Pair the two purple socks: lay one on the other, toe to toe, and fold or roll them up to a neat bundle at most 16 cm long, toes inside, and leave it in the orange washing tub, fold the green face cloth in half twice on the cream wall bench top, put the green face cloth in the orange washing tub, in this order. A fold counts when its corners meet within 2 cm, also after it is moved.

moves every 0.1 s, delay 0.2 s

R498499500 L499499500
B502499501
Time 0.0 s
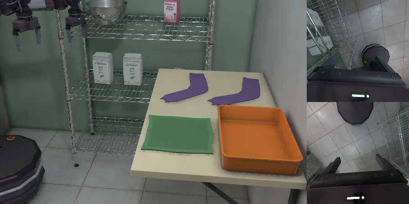C527 R358628638500600500548500588110e271597632 L394645725500600500452500412110e304600731

B506497502
B511495504
B517492506
B523489509
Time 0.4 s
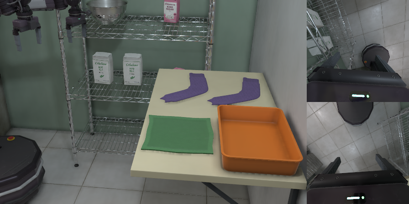C527 R359628637500600500547500588110e271597632 L395645725500600500453500412110e305600730

R500500498 B529487511
B533485512
B537483513
B541481515
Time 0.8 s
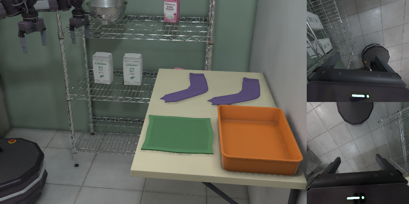C527 R368628630500600500545500589110e280596623 L401645719500600500455500411110e310600722

B545479517
R499500499 B548478518
B550477519
B552477519
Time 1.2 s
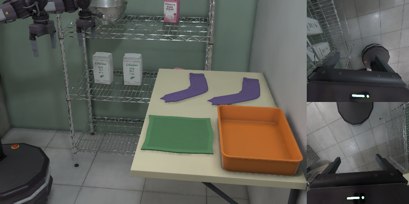C527 R383628619500600500540500592110e294596609 L412645709500600500460500408110e321600709

B553476520
B554475520
B554475520
B554476520
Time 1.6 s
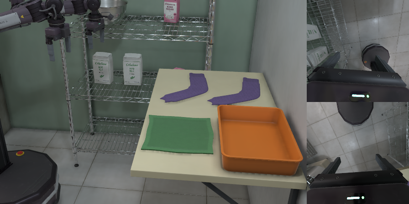C527 R403628606500600500535500594110e315596591 L427645698500600500465500406110e335600693

B552477519
B550477519
L498499500 B548478518
B545479517
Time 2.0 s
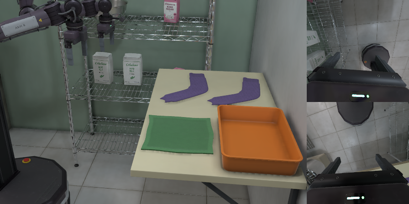C527 R424628594500600500529500596110e337597574 L442645687500600500471500404110e350600677

B541481515
B537483514
B533485512
B528487510
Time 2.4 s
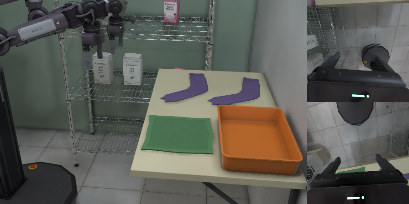C527 R442628586500600500524500597110e356597560 L455645679500600500476500403110e364600664

B523489508
B518492507
B512494505
B506497502
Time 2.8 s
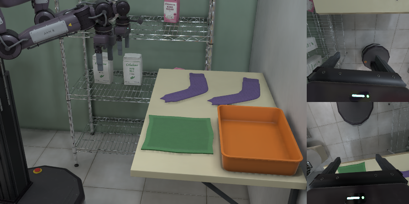C527 R452628581500600500521500598110e368597552 L463645675500600500479500402110e374600656

hold
hold
hold
hold
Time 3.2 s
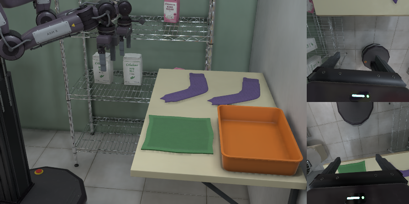C527 R454628580500600500521500598110e372597550 L464645674500600500479500402110e376600654

hold
hold
hold
hold
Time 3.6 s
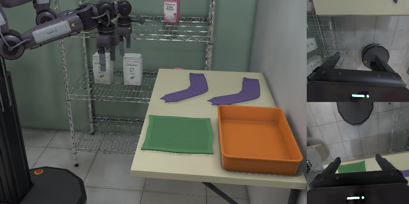C527 R455628580500600500521500598110e372597550 L464645674500600500479500402110e376600654

hold
hold
L500499499
L504497497501501499500
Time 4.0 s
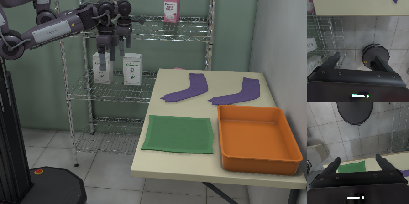C527 R454628580500600500521500598110e372597550 L464645674500600500479500402110e376600654

L511493495501504497500
L519488492502507494500
L527484488503509492500
L535479483504512490500
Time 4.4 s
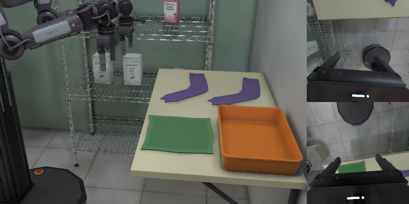C527 R455628580500600500521500598110e372597550 L468644673503600501475502403110e378600654

L541473478505515487500
L545467472506517485500
L548462466507519484500
L549457460508522482500
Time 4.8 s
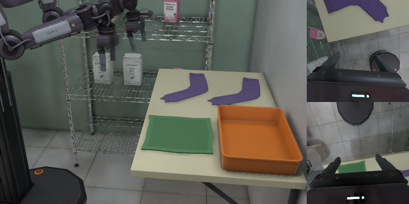C527 R455628580500600500521500598110e372597550 L485634665520598506458514410110e384599657

L547453454508524481500
L543450448509526480500e532489511
L537449442510528480500e534486514
L529451438511530481500e534484514
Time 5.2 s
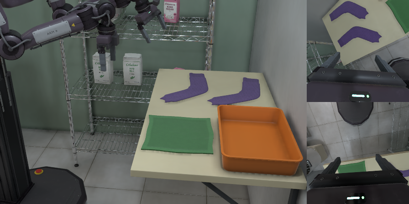C527 R455628580500600500521500598110e372597550 L507615647547588506437538432110e395596662

L520455435512532482500e533481515
L510462435513533483500e533478516
L501473438514533485500e532476517
L492485444516533488500e530473518
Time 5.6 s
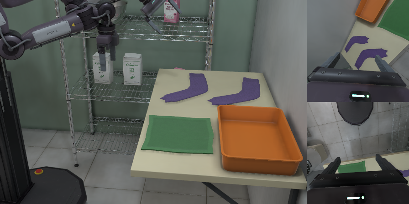C527 R455628580500600500521500598110e372596550 L519595620570571493430566474110e410589668

L485497452517533492500e529470517
L479510462517531496500e526469516
L476522472516528500500e524469514
L474531479514525505500e522469510
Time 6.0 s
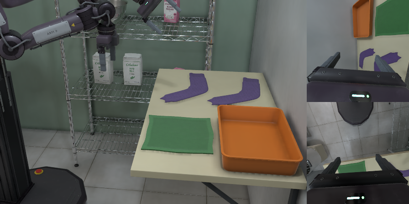C527 R455628580500600500521500598110e372597550 L515590597572564474441577525110e422578677

L473538485511521509500e520471504
L474540488508517512500e519473500
L475540492506513514500e519474495
L476538496506509515500e518475490
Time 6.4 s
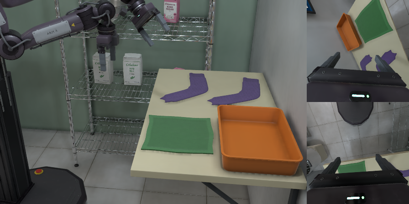C527 R455628580500600500521500598110e372596550 L505605589555576465449564558110e432565682

L479535501506506515500e517476487
L483531507505503515500e516476486
L488527515506500515500e514476487
L493522523507498514500e513476486
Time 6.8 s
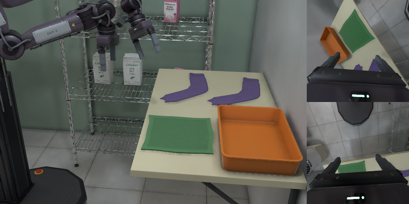C527 R455628580500600500521500598110e372596550 L496622588532589466445546569110e439554679

L497517528508497512500e511476487
L501512532508495510500e510476488
L505506534508493509500e508478489
L507501535508492508500e506480490
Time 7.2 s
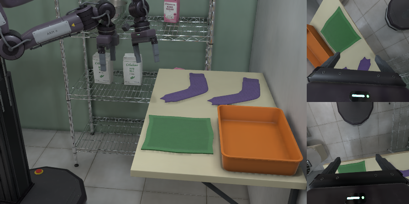C527 R455628580500600500521500598110e372596550 L494632599514596477435527571110e444543675

L508498535508492507500e505479489
L509495534507492505500e505482491
L510492531506492504500e503484492
L509491528506492503500e503486491
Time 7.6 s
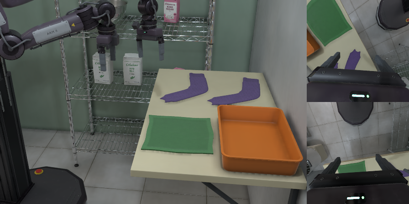C527 R455628580500600500521500598110e372596550 L497632615505599489424511564110e447533672

L508489524505493502500e503487492
L506491520504494502500e502490492
L506491516503495501500
L503493511502496501500
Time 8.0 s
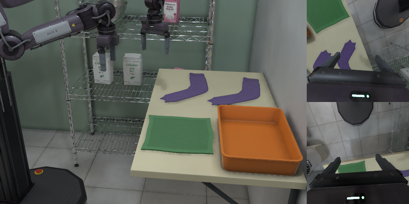C527 R455628580500600500521500598110e372597550 L502628627501600497417502556110e448526670

L501496507
L499498503501499500500
hold
hold
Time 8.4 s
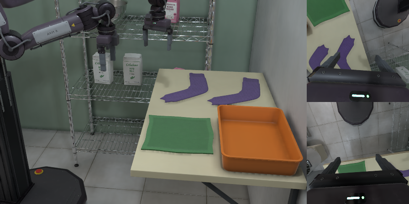C527 R455628580500600500521500598110e372597550 L504626631500600499414500551110e448524670

hold
hold
L498498498
L497498498
hold
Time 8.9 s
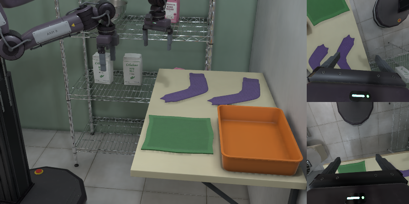C527 R455628580500600500521500598110e372597550 L504626631500600500414500551110e448524670

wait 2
R499499500
R502497502500498498500
R507494507499493495500
R513489513497488492500
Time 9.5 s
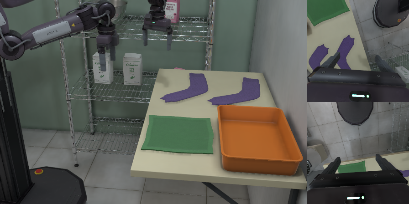C527 R455628580500600500521500598110e372597550 L503626631500600500414500551110e448524670

R518484519496484489500
R522480526496479486500
R524476534494474484500
R523473542493469482500
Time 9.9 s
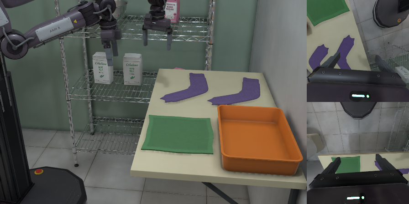C527 R460623586511599497504503600110e376596549 L503626631500600500414500551110e448524670

R520471550491464480500
R514471557489460479500
R506474561487457479500
R495480564485453480500e529481496
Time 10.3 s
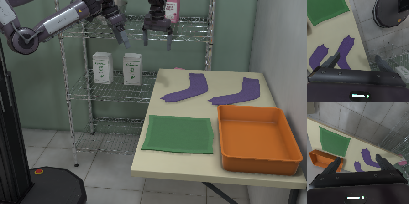C527 R471612605539592498461518590110e386591548 L503626631500600500414500551110e448524670

R484490562482450481500e530478496
R474503556479449484500e530476495
R467516545477449486500e530473494
R464522534477449489500e530468493
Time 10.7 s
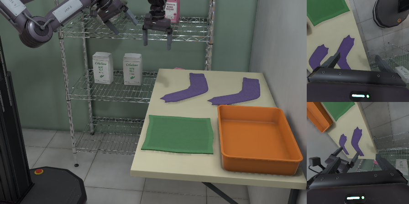C527 R470604632562578514425553539110e399583546 L503626631500600500414500551110e448524670

R467522522480452492500e530464493
R471517513484457495500e528461492 L498499499
R474515503486462498500e525459493
R476515493486466500500e523457494
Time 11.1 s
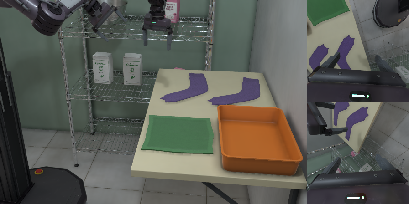C527 R456613648557575535436567462110e412569544 L503626631500600500414500551110e448524670

R478518481485469503500e520456494
R482519470484472505500e516455495
R486517461483476506500e512457495
R489514454482480507500e509459497
